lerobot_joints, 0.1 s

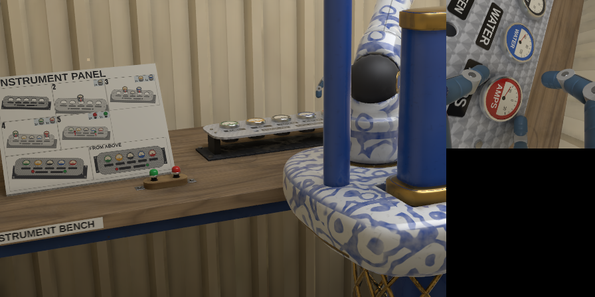R joints 43 51 10 79 44 64 -62, 598 -172 101, 37 64 -68, 92 -14 37, 70, tips 0 -47 147, 30 17 145, -42 24 147. Torso joints 571. Base. Camera -1226 776 554, 91 -31 -28, -33 -94 -4
{"j1.pos": 43.0, "j2.pos": 51.5, "j3.pos": 10.2, "j4.pos": 79.2, "j5.pos": 44.1, "j6.pos": 64.1, "j7.pos": -61.6, "grip.pos": 49, "thumb_x.pos": 0.0, "thumb_y.pos": -46.7, "thumb_z.pos": 146.7, "index_x.pos": 29.5, "index_y.pos": 17.4, "index_z.pos": 144.7, "middle_x.pos": -41.7, "middle_y.pos": 24.2, "middle_z.pos": 147.0, "t1.pos": 570.5, "forward.pos": 0.0, "left.pos": 0.0, "turn_left.pos": 0.0}

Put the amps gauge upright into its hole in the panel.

{"j1.pos": 42.8, "j2.pos": 48.4, "j3.pos": 9.8, "j4.pos": 82.7, "j5.pos": 45.2, "j6.pos": 64.1, "j7.pos": -57.2, "grip.pos": 56, "thumb_x.pos": 0.0, "thumb_y.pos": -47.5, "thumb_z.pos": 146.7, "index_x.pos": 38.2, "index_y.pos": 22.3, "index_z.pos": 146.3, "middle_x.pos": -42.0, "middle_y.pos": 24.2, "middle_z.pos": 146.5, "t1.pos": 570.6, "forward.pos": -0.1, "left.pos": 0.1, "turn_left.pos": 0.0}
